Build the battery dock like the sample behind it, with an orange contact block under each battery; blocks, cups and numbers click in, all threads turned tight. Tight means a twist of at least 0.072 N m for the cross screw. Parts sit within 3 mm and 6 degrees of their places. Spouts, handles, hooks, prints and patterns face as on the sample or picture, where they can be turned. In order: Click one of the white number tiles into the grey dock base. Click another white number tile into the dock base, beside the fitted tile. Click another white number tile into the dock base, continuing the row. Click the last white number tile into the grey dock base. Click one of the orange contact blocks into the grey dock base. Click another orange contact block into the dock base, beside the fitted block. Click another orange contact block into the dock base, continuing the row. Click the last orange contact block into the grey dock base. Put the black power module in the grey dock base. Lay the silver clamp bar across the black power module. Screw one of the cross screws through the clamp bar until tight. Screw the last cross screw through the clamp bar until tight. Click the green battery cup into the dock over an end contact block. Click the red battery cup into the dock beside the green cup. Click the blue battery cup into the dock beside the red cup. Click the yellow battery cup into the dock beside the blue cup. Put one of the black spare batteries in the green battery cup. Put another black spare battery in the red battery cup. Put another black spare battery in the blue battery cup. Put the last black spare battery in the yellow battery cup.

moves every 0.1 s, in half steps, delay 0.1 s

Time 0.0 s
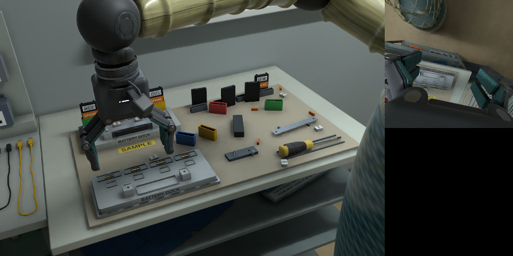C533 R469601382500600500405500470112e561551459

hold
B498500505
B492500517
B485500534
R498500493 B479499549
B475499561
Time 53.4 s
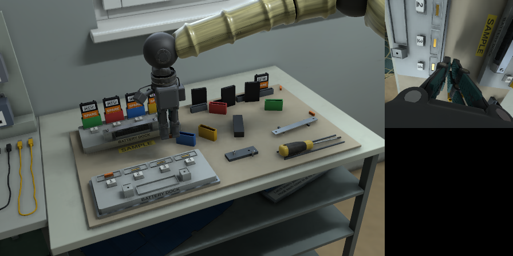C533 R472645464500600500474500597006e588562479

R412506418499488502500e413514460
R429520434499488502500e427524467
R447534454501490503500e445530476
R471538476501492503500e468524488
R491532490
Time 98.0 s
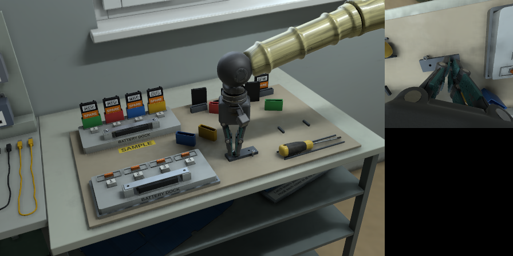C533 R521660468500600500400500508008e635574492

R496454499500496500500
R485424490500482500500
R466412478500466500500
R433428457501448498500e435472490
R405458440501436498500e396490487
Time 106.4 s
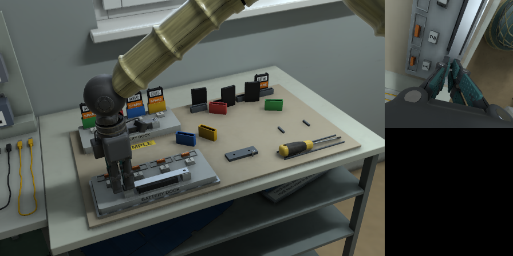C533 R451651423500600500541500409008e552530433

R501500498500500500507
hold
hold
R500500500500496500500
R501500496500460500500
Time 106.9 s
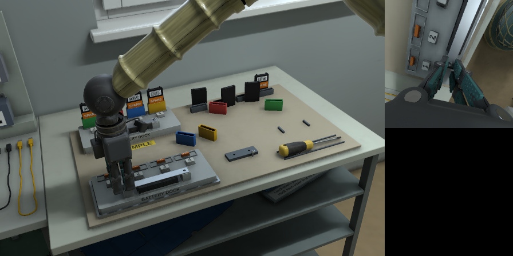C533 R451651423500600500542500409015e553530433

R505498491500414500500
R509500493500392500500
R508500495500386500500
R510500495500386500500
R511500498500386500500
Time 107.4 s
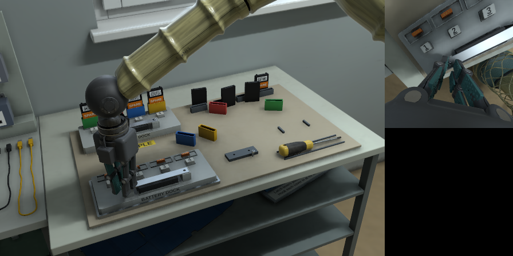C533 R453651422500600500598500481015e557538446

R511500500498388499500
R510500502498390499500
R510500506500390500500e517534534
R510500506500390500500e516532532
R508500507500392500500e516536532
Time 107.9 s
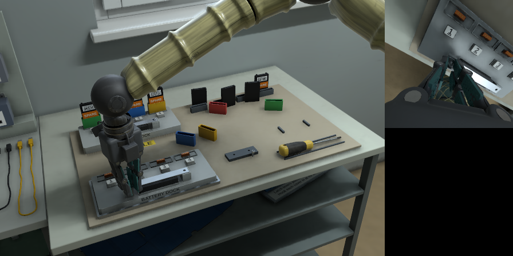C533 R456651423500600500566500575015e562549457

R505500508500394500500e513536528
R503500510498396499500e511536526
R500500511498396499500
R498502510500396500500
R496500509499396502500
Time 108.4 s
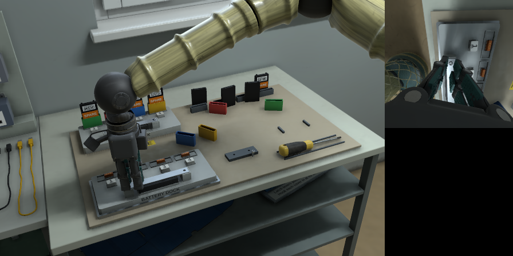C533 R456651425500600500475500597015e565558463

R495500507500396500500
R493500508500396500500
R491500507500396500500
R491500507500396500500
R492500503500396500500
